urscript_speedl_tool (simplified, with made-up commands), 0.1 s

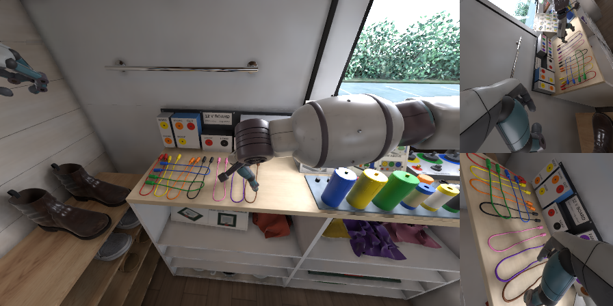R 64 405 403, 36 93 7, -43 10 90, 48, tips 22 11 153, 21 106 154, 9 54 93. L -555 108 430, -25 86 44, -86 1 -51, 16, tips 24 -33 133, 26 -84 135, 9 -54 93. Base. Head 0 35. Camera 454, 0 58 81, 100 0 0

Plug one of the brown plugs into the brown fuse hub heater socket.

right: speedl(in_tool([-0.079, 0.042, 0.029, -0.13, -0.23, -0.60]), a=5)
right: rq_move(148)
right: set_thumb([0.000, 0.000, 0.000])
right: set_index([0.000, 0.000, 0.000])
right: set_middle([0.000, 0.000, 0.000])
left: speedl(in_tool([0.000, 0.000, 0.000, 0.00, 0.00, 0.00]), a=5)
left: rq_move(221)
left: set_thumb([0.000, 0.000, 0.000])
left: set_index([0.000, 0.000, 0.000])
left: set_middle([0.000, 0.000, 0.000])
set_base([0.000, 0.000, 0.00])
set_head([0.00, 0.00])
